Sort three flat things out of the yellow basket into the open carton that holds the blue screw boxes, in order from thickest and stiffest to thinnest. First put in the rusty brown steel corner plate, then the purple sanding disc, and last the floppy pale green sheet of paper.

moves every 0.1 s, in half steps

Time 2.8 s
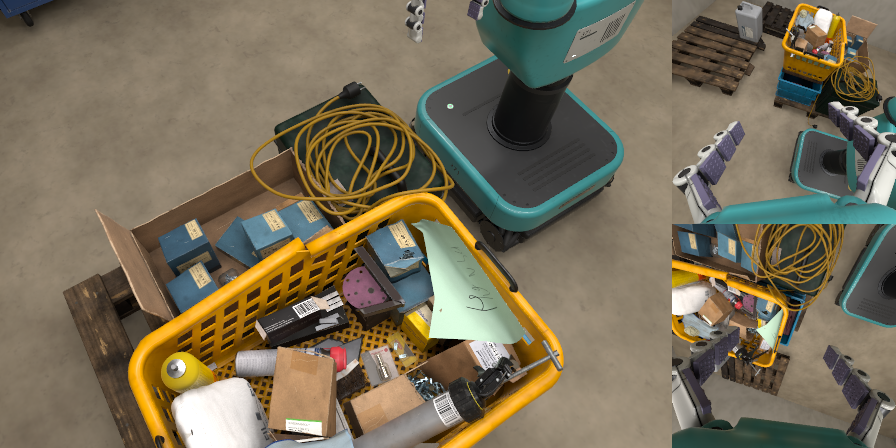C562 R537655421496597475581517556116e616575508 L716651422441566453422468554116e685573524

R499498502500500500460 L499498502
R496508488501496503460
R488524465505488508460
R482544438509478512460 L499496502
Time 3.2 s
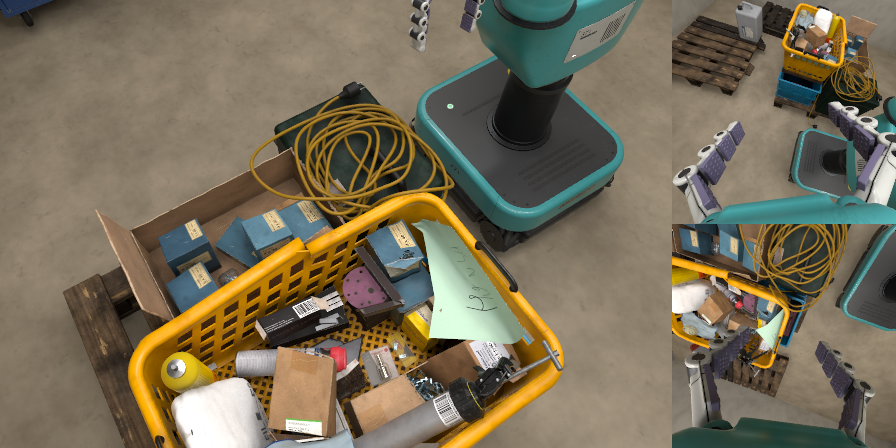C562 R537658418495597477579518559085e614574507 L716651422441566453422468553116e685573524

R475558417511470516460
R471568401512464519465 L499496502
R469572393513462522500
R469576390513460522500
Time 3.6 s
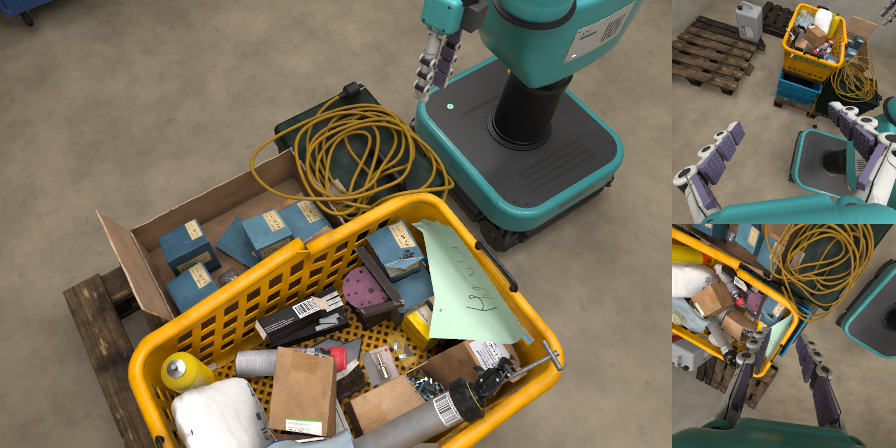C562 R533668404489598482566521572040e600571494 L716651422441566453422468553116e685573524

R470578388513460522500
R470578388513462522500
R470578388511464521500
R469580390511466521500
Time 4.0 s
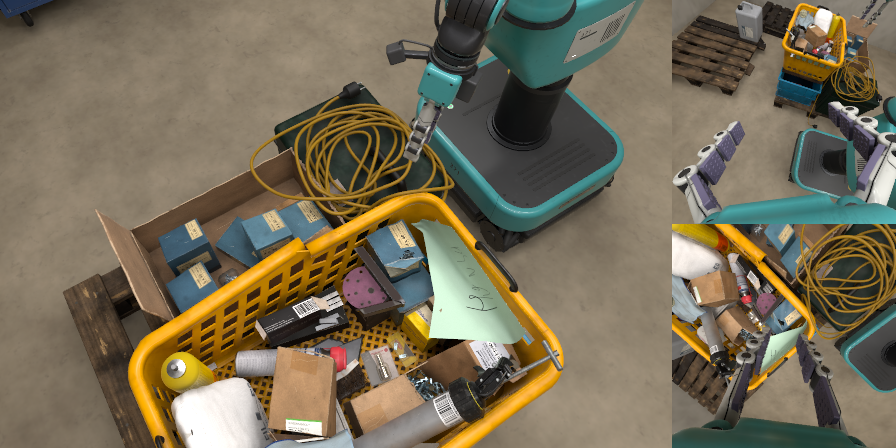C562 R527683383480597486544522587040e588573474 L716651422441566453422468553116e685573524

R470582391512466519500
R471584394512464519500
R471588398514464520500
R474594405513460522500
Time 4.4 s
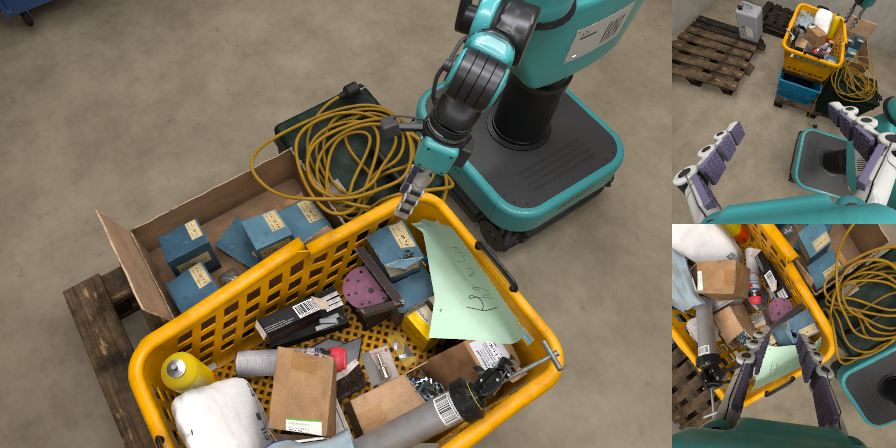C562 R522697365472595489523518596040e579581453 L716651422441566453422468553116e685573524

R475600410515458525500
R479608419517454526500
R481616430517450529500
R485624444518450528500
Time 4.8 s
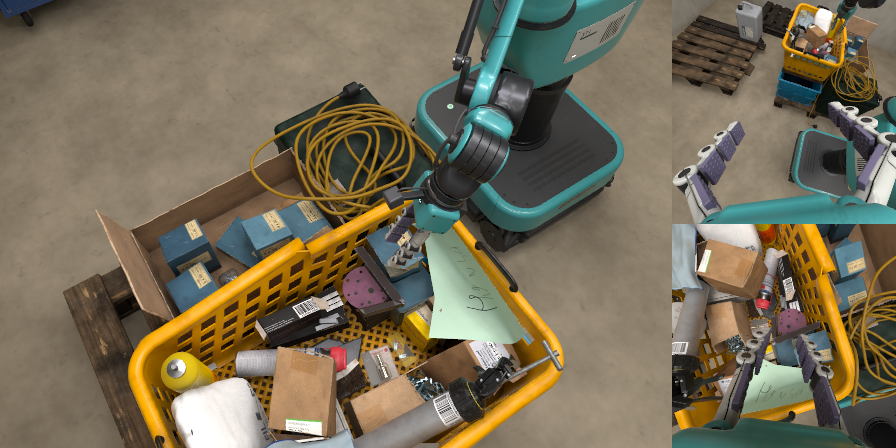C562 R518716352460591489495510599040e574594435 L716651422441566453422468553116e685573524

R487628455517454526500
R490622466514464520500
R493612473510476515500
R495596481
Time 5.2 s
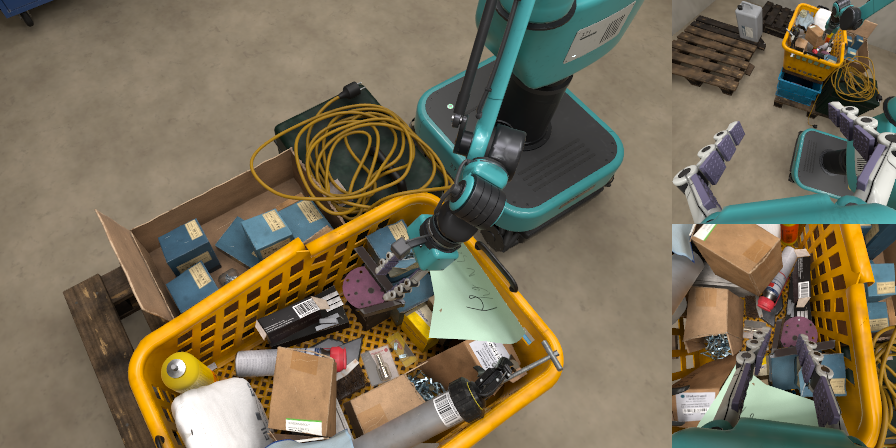C562 R517734346453587487476501597040e571610421 L716651422441566453422468553116e685573524

R497580486502494504500
R498556492
R499530497
hold
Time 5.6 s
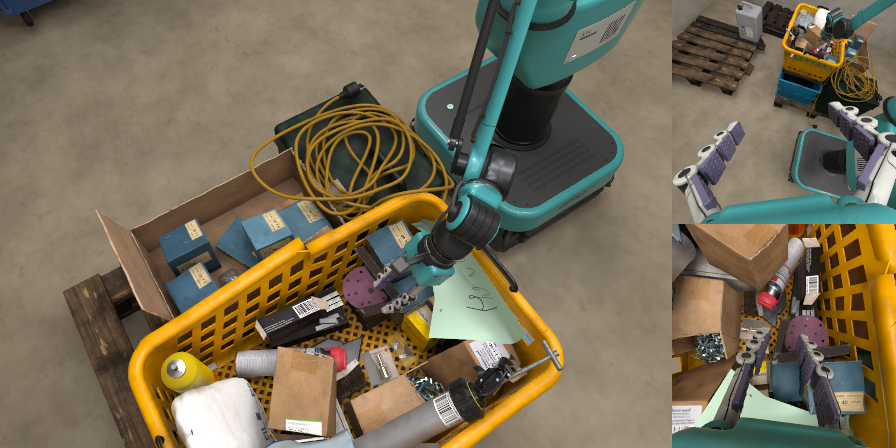C562 R516746344452587487473500596040e570620416 L716651422441566453422468553116e685573524

hold
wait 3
R499494502
R499492502
hold
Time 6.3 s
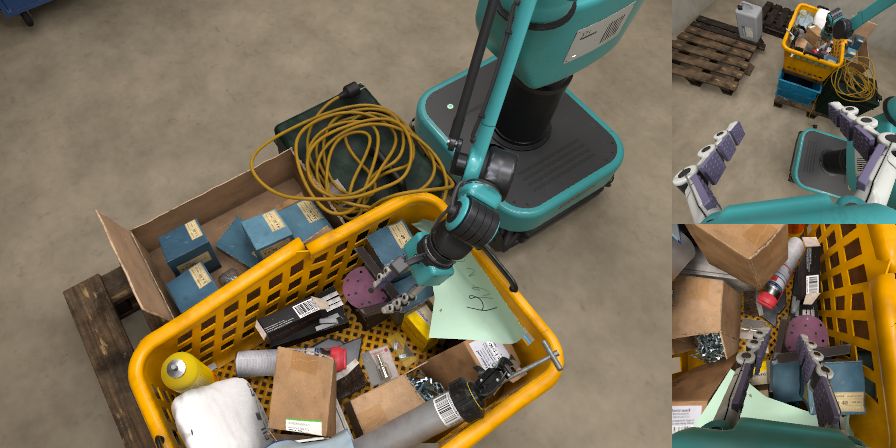C562 R516746344452587487473500596040e570620416 L716651422441566453422468553116e685573524

hold
hold
R497516498
R492534493
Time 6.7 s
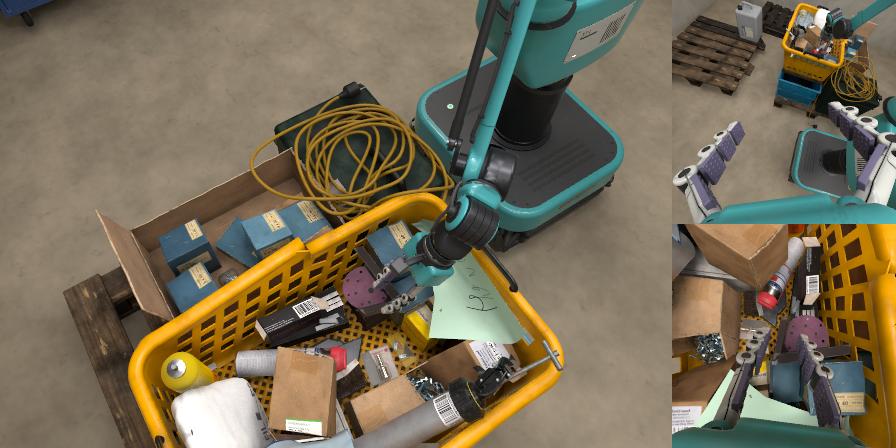C562 R516746344452587487473500596040e570620416 L716651422441566453422468553116e685573524

R491548492
R492550493
R495542497
R498534499
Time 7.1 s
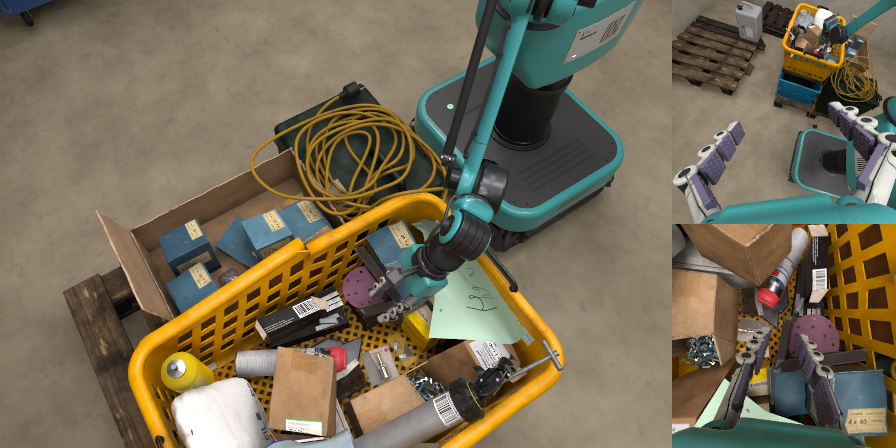C562 R514755343452587487473500596040e568627413 L716651422441566453422468553116e685573524

R500520500
hold
hold
hold
R501496503500500500460
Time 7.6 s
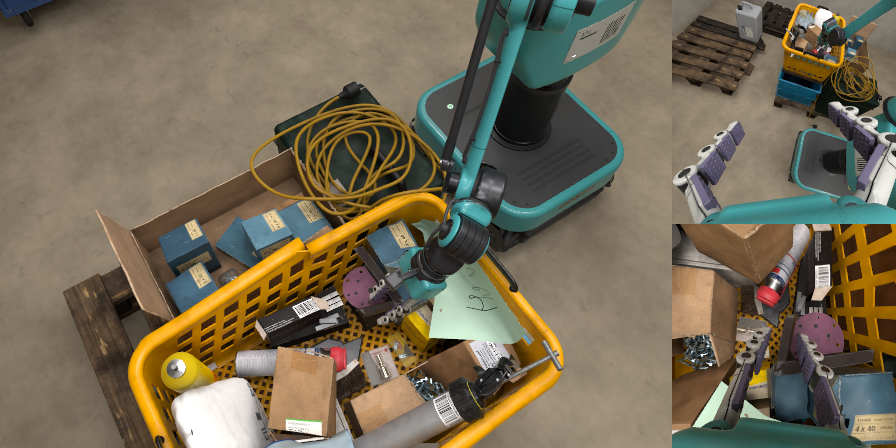C562 R514758342452587487473500596040e568630412 L716651422441566453422468553116e685573524

hold
hold
hold
hold
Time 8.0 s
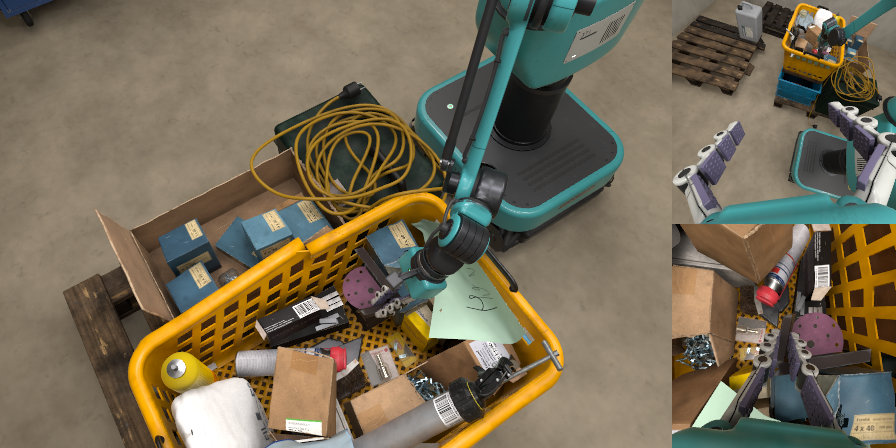C562 R514758343452587487473500596013e568630412 L716651422441566453422468553116e685573524

hold
hold
hold
R498478499
R496458495
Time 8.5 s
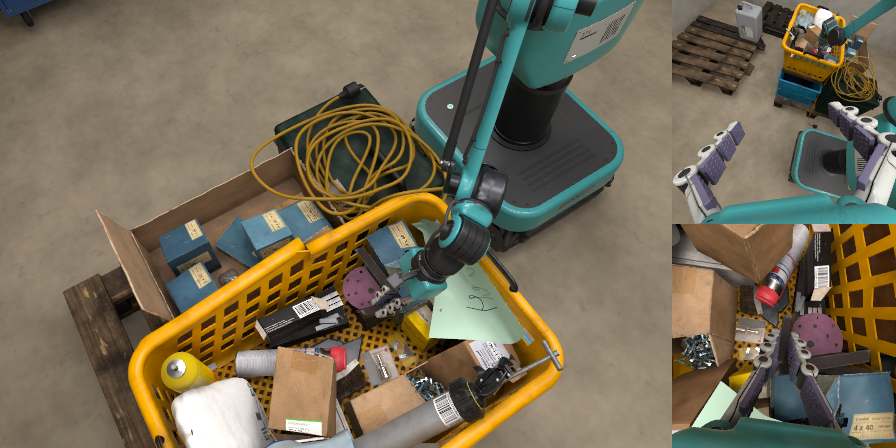C562 R514757342451587488473499596012e568630412 L716651422441566453422468553116e685573524

R492434490
R488416488
R487398483
R482384480499500502500
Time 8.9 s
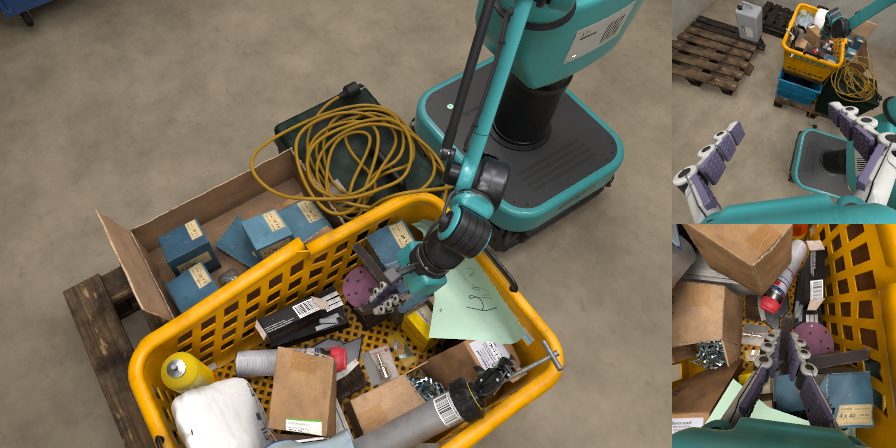C562 R513746340452587487474500596011e568622415 L716651422441566453422468553116e685573524

R468374483
R451374496496504502500
R428392522490518501500
R408414547485532502500
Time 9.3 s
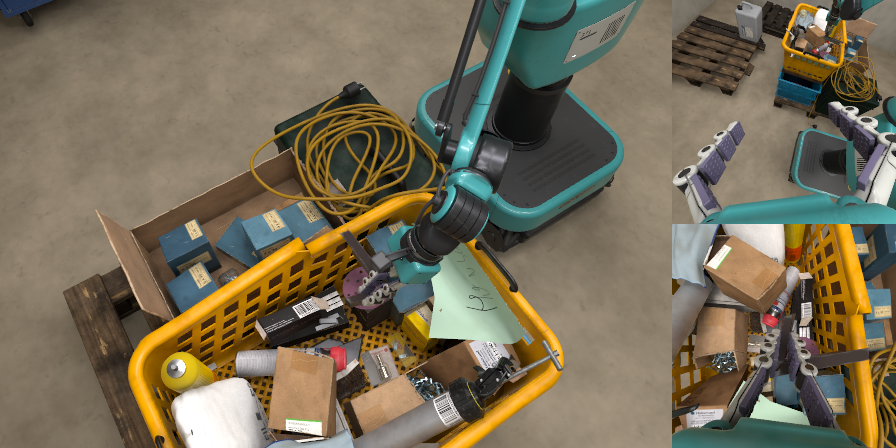C562 R506727339452587487476502597011e568611422 L716651422441566453422468554116e685573524

R395442570479540504500
R388460582479540504500
R386472588479540504500
R385476589480540502500
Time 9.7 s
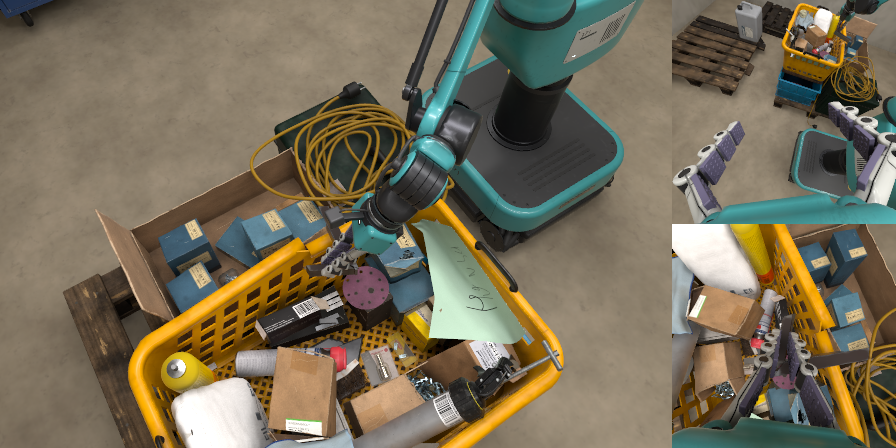C562 R488720350448585488498513599011e562606429 L716651422441566453422468554116e685573524

R385478589480542502500
R385480589480542502500
R385482589482542503500
R384486587482540503500
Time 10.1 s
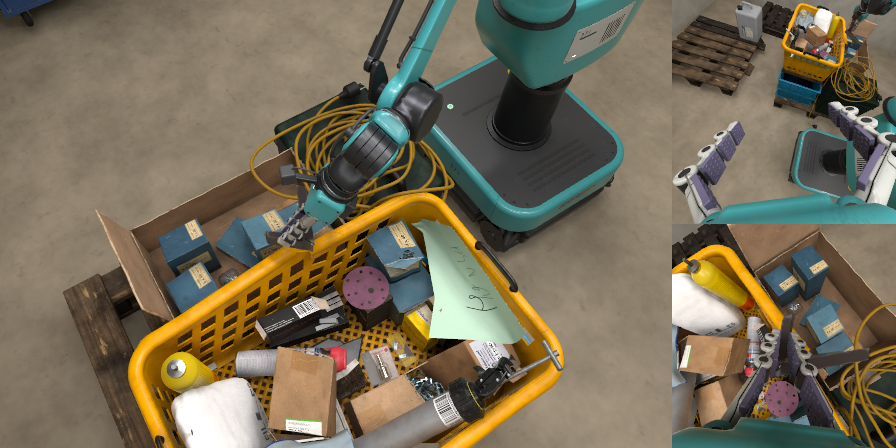C562 R469717364445583491521524595011e554605435 L716651422441566453422468554116e685573524

R383490586479540504500
R382496583479540504500
R380502582479542504500
R379506576480542502500
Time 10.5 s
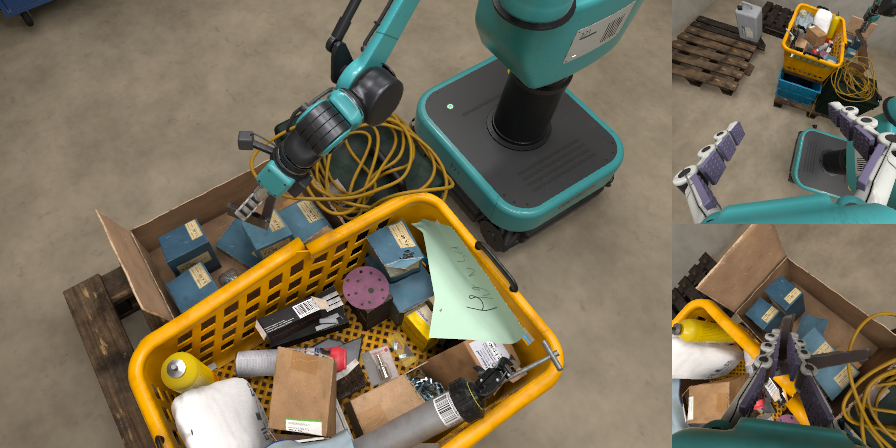C562 R449717377442581494541535584011e546607440 L716651422441566453422468554116e685573524

R382510571482540503500
R390512566482536503500
R404512559485532502500
R421508550487526502500
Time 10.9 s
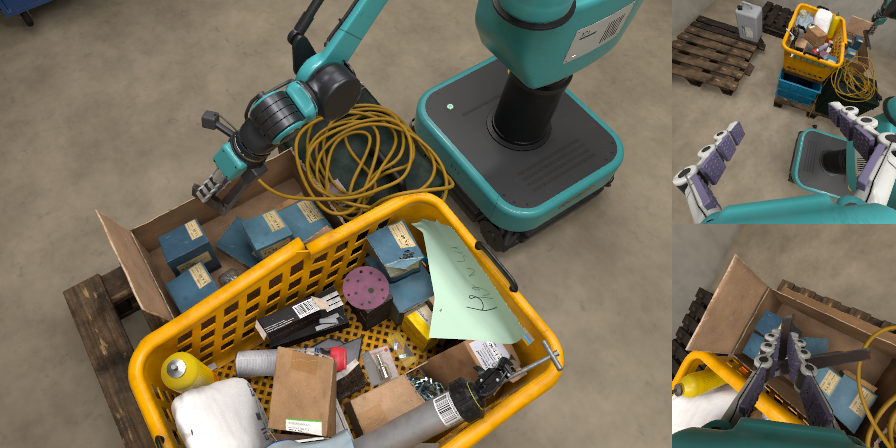C562 R431720388440580498557544570011e537614443 L716651422441566453422468553116e685573524

R448504532490518501500
hold
R493496508
R500494504
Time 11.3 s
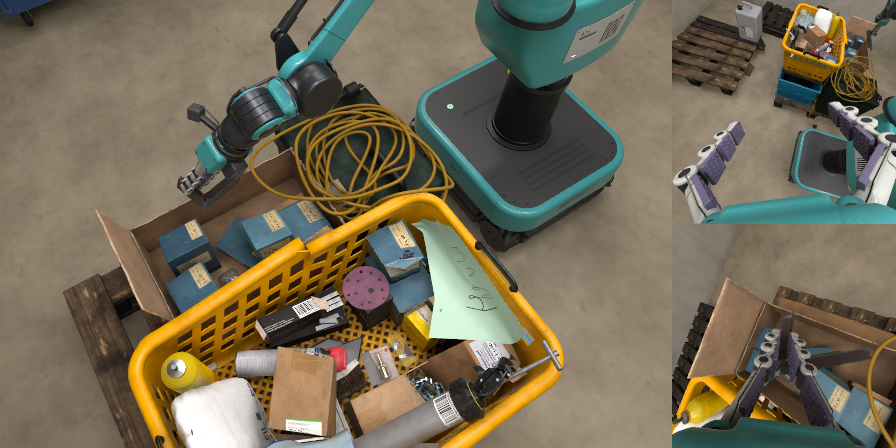C562 R424721392440580500562547563011e534617444 L716651422441566453422468553116e685573524

hold
hold
R503520502501498498500
R505546503
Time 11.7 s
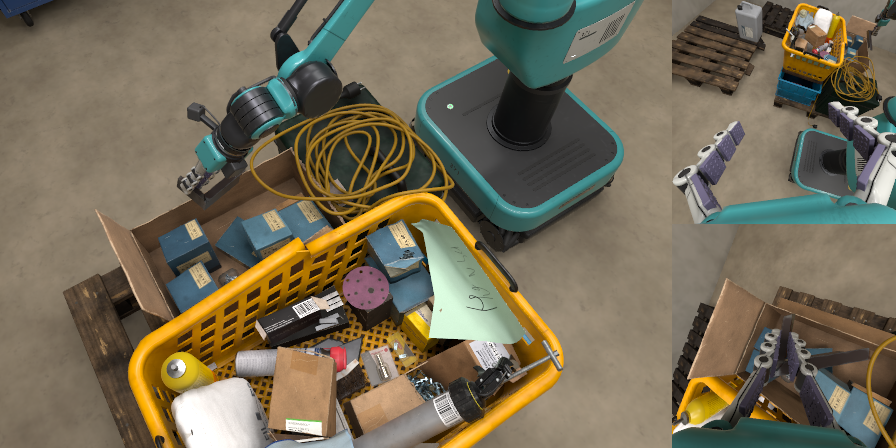C562 R424722392440580500562547563011e534618444 L716651422441566453422468553116e685573524

R509574505502496497500
R510590506502496497500
R513598510
R516600512
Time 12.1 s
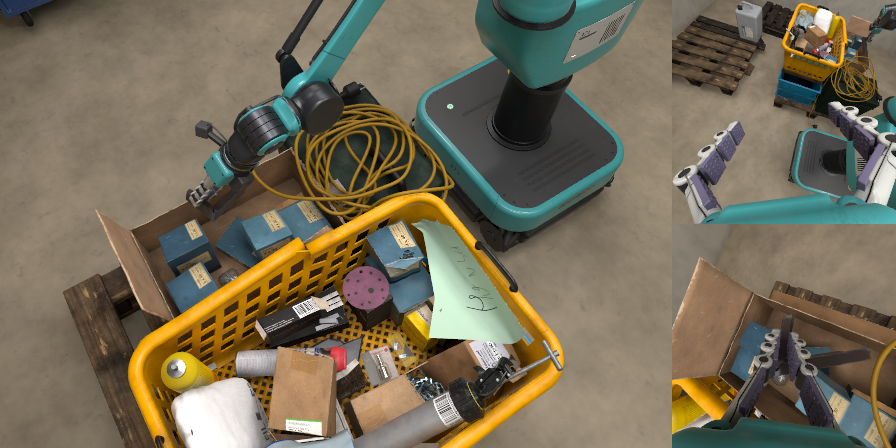C562 R425736393441581499561545565011e531626442 L716651422441566453422468553116e685573524

R518592513
R516582512
R514570511
R513560510
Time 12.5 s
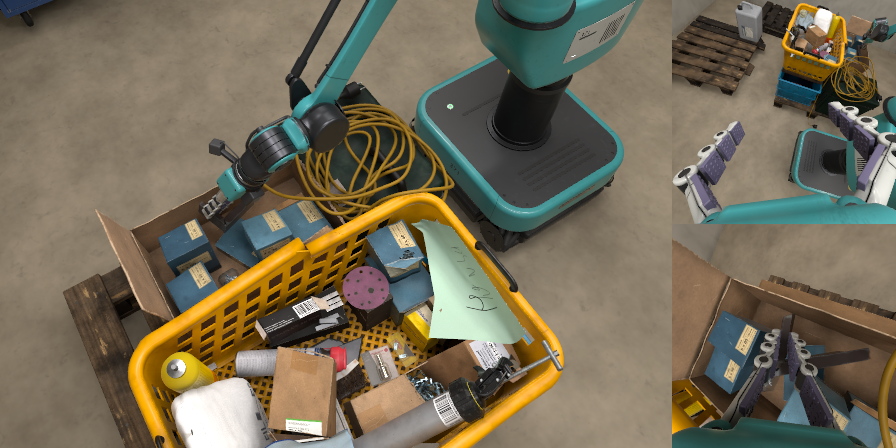C562 R428751394441581499561545565011e528636440 L716651422441566453422468553116e685573524

R511548509
R509538508
R506522506
R505508503
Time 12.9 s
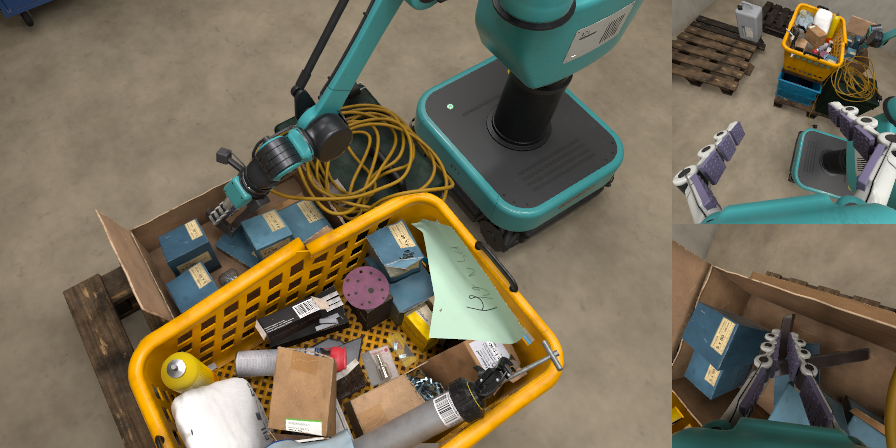C562 R429759395441581499561545565011e527641439 L716651422441566453422468553116e685573524

hold
hold
hold
R499496502500500500523
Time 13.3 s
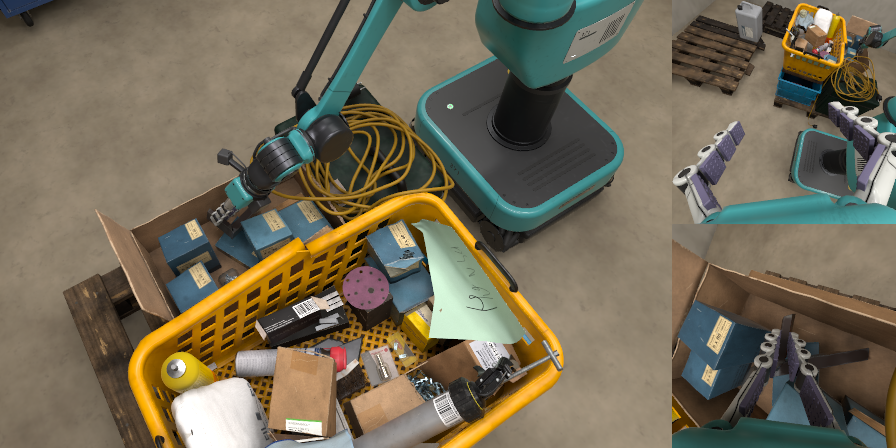C562 R429759395441581499561545565011e527641439 L716651422441566453422468553116e685573524

hold
hold
hold
hold
hold
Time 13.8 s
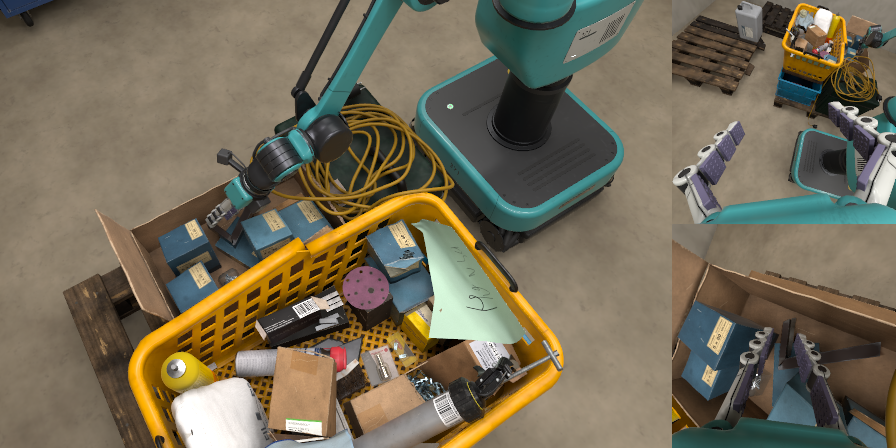C562 R429759395441581499561545565034e527641439 L716651422441566453422468553116e685573524

R503472502500500500514
R506446501500498500500
R509416501503492499500
R511398502505484499500
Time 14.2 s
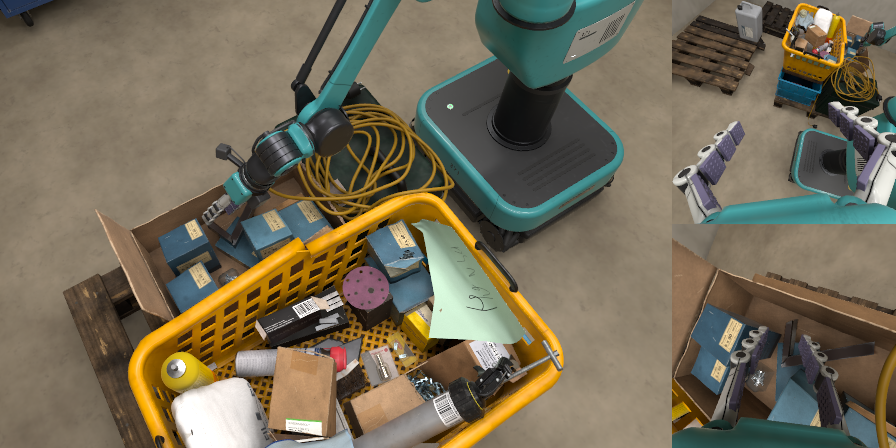C562 R430753395442581499561544566048e528636440 L716651422441566453422468553116e685573524

R512380500511468497500
R517372499516454496500
R530378490521442496500
R547394480523436497500
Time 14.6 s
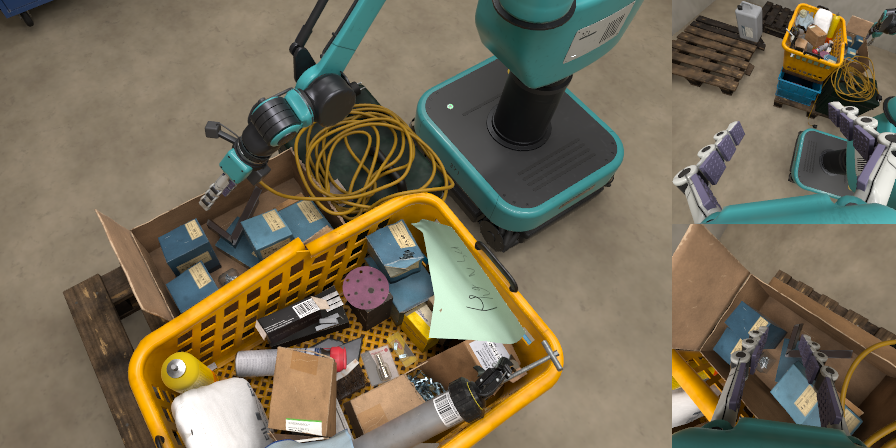C562 R433734395444583493545537581048e533619445 L716651422441566453422468553116e685573524

R573418465523432497500
R596438450522432499500
R613460440522434499500
R625476433521436501500
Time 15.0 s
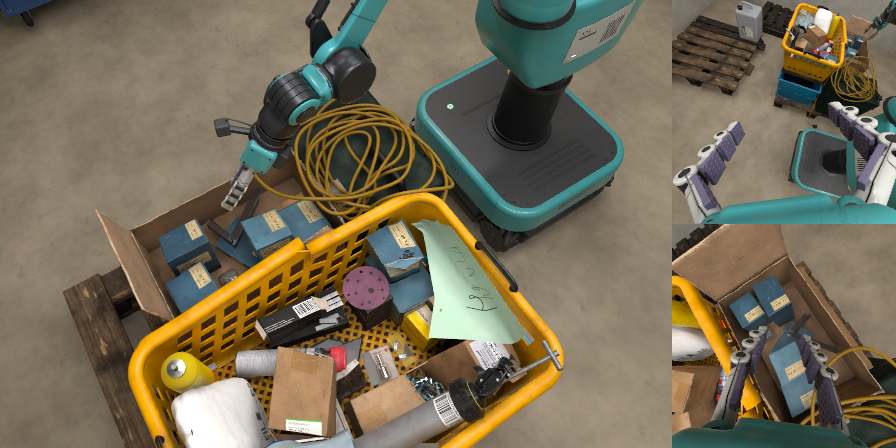C562 R446723388449585484512525596048e541607447 L716651422441566453422468553116e685573524

R629486431518438501500
R630490429518438501500
R630492429518436501500
R630492429517436503500
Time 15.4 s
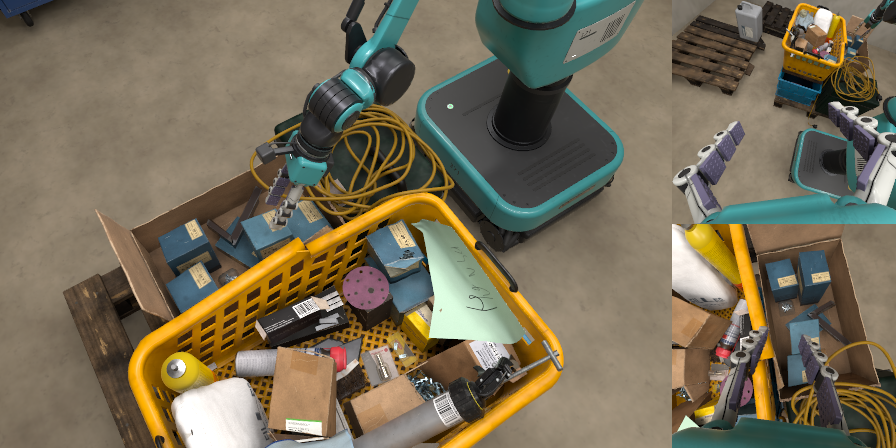C562 R467721376455586476477515596048e549601444 L716651422441566453422468553116e685573524

R631494430517434503500
R629498431516434505500
R621510435515432507500
R613528440513434506500
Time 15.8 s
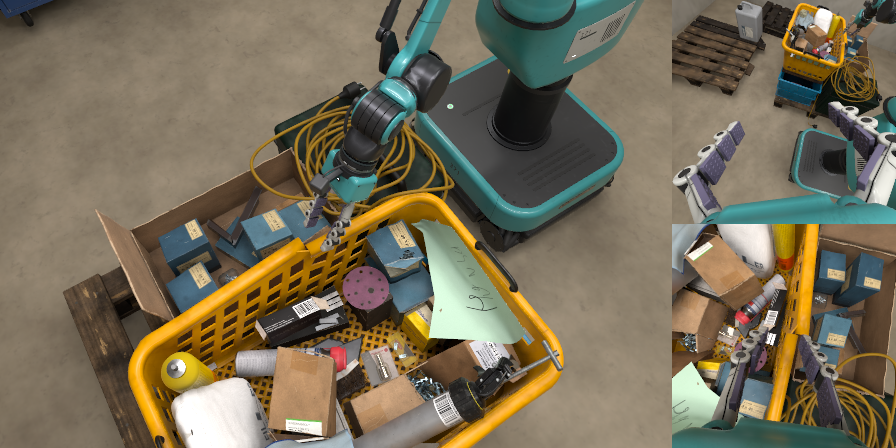C562 R488721364463587469443505582048e557598440 L716651422441566453422468553116e685573524

R598556447510450503500
R582582456506468501500
R562596467
R543600479
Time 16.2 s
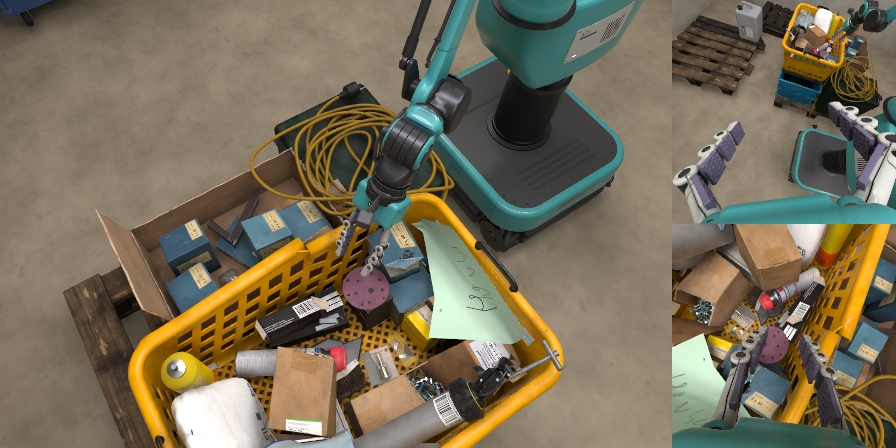C562 R501731357468588465426500568048e558605432 L716651422441566453422468553116e685573524

R526590488
R518574494
R510546499
hold
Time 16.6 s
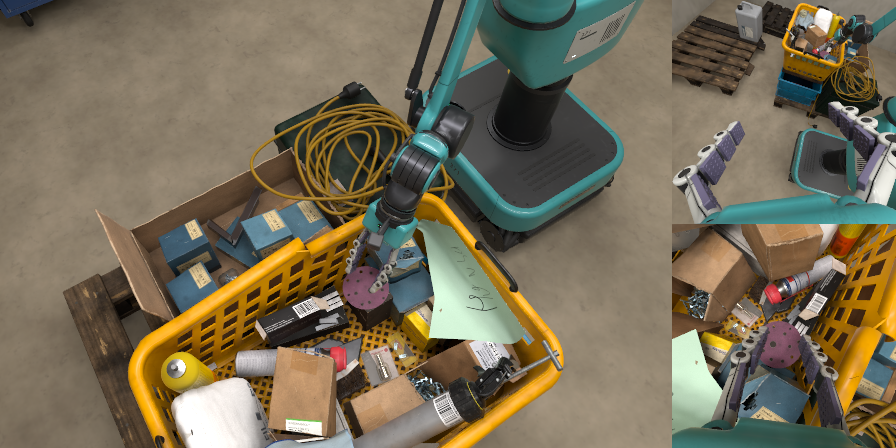C562 R506747355468588465425500567048e556615425 L716651422441566453422468553116e685573524

R502504501
hold
hold
hold
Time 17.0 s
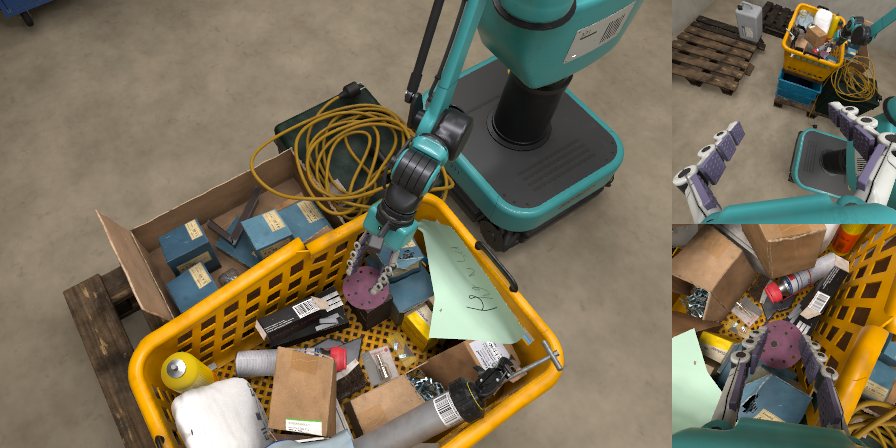C562 R506748355469588465426500567048e556615425 L716651422441566453422468553116e685573524

R502518504
R504540505
R507556504
R505556503
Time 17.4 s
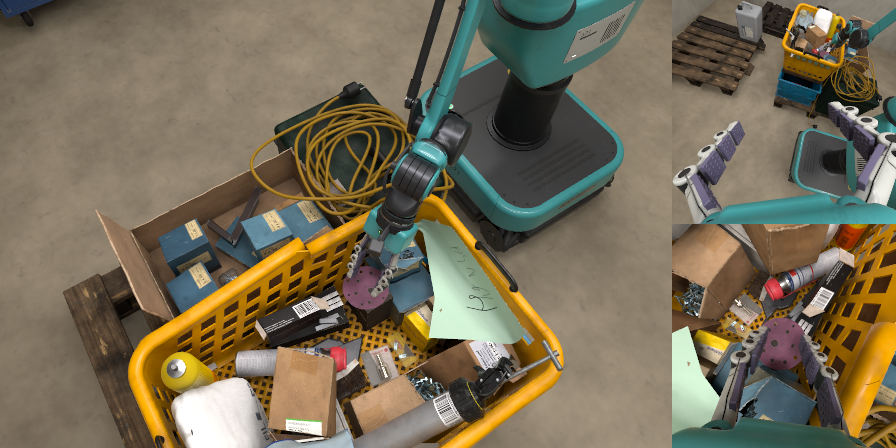C562 R506752355469588465426500567048e555620423 L716651422441566453422468553116e685573524

R505546503
R502536504
R501522503
hold
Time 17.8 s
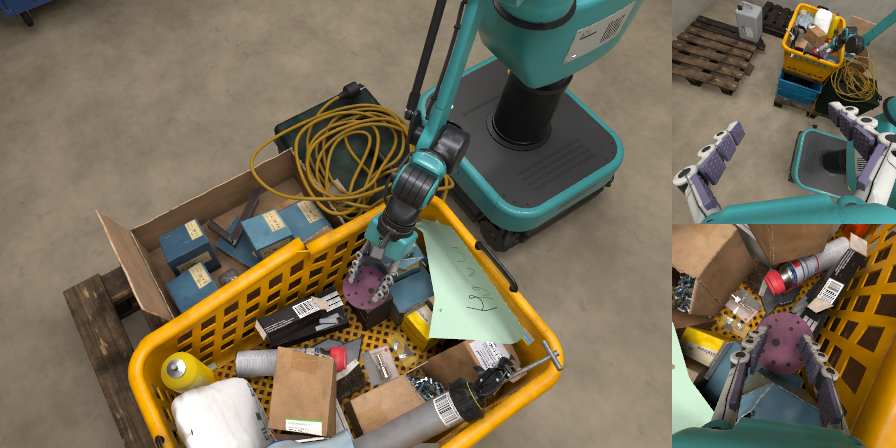C562 R507760355469588465426500567048e554625421 L716651422441566453422468554116e685573524

hold
hold
hold
R500508500502500501490
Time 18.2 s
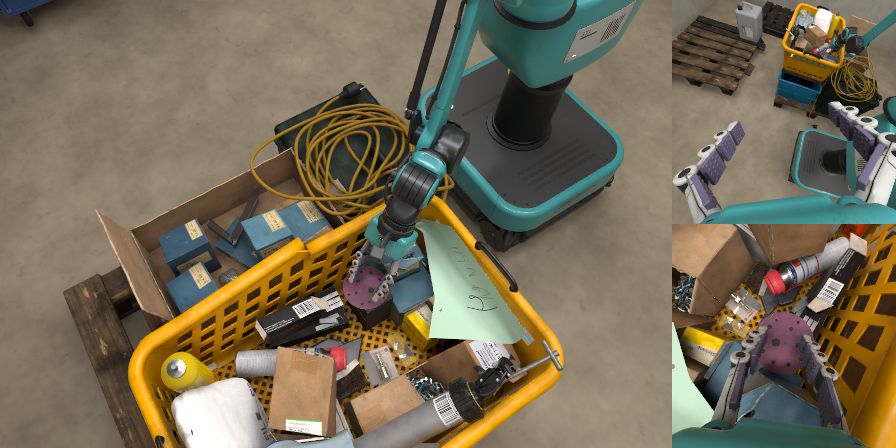C562 R507760355469588465426500567048e554625421 L716651422441566453422468553116e685573524

R500508500502500501490
R500508500502500501490
R500508500500500500490
R497508501501500498490
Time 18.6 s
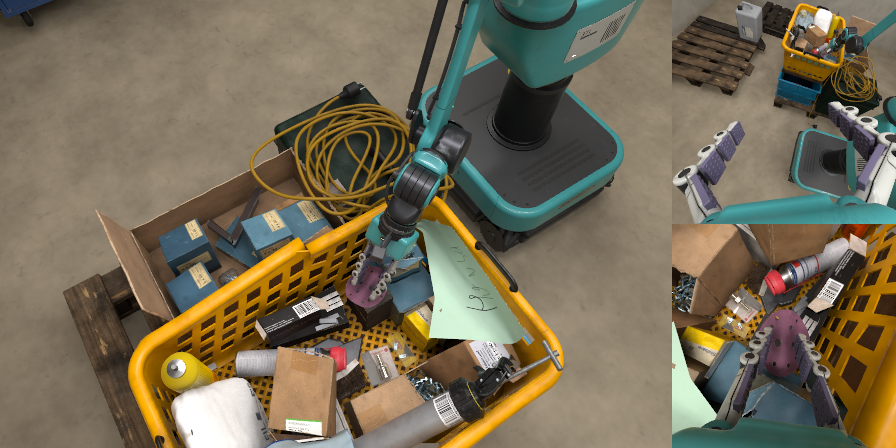C562 R507759355468588464426500567032e554625421 L716651423441566453422468554116e685573524

R497508501501500498490
R497508501501500498490
R498508499500500500490
R498508499500500500490
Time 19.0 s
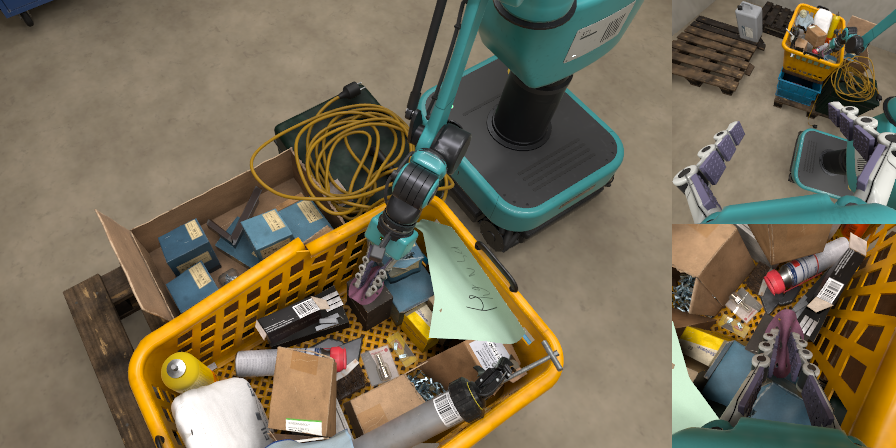C562 R507760355468588465426500567013e554625421 L716651422441566453422468554116e685573524

R500508500500500500492
R500506500501500498494
hold
hold
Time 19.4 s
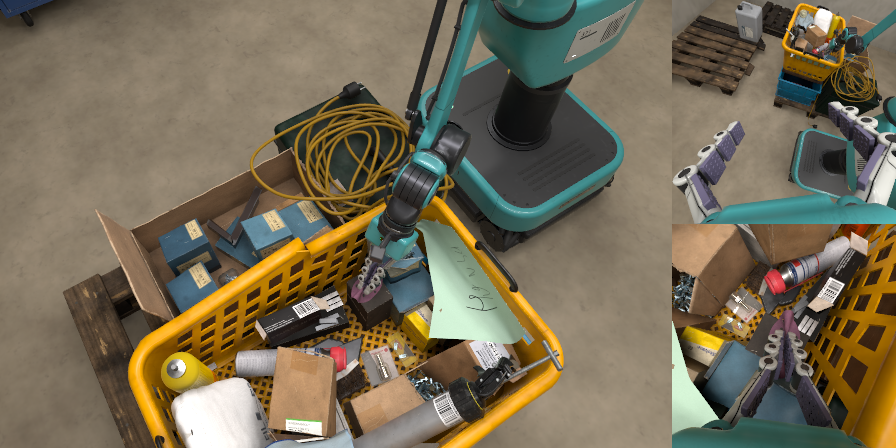C562 R507760355469588465426500567003e554626421 L716651422441566453422468553116e685573524

hold
hold
hold
hold
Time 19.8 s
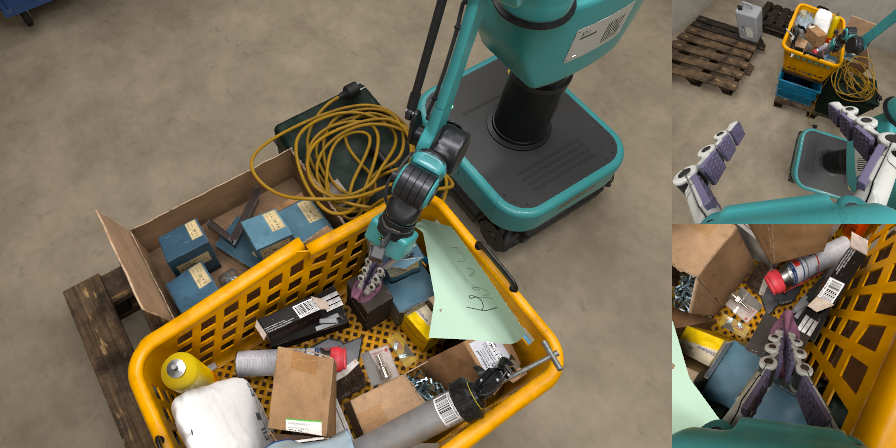C562 R507760355469588465426500567002e554626421 L716651422441566453422468553116e685573524

hold
hold
hold
hold
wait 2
